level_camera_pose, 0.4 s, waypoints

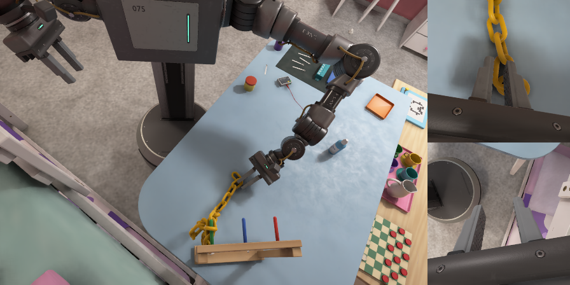R -298 432 396, 38 91 -14, -9 -12 -99, 36. L 174 761 236, -70 58 -42, -59 -13 80, 14. Base. Camera 793, 8 89 46, 100 -9 0
R425608349538591486491488401036 L543690309430558458441487580014 B500500500

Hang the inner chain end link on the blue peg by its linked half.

L543688309444576468441490580022
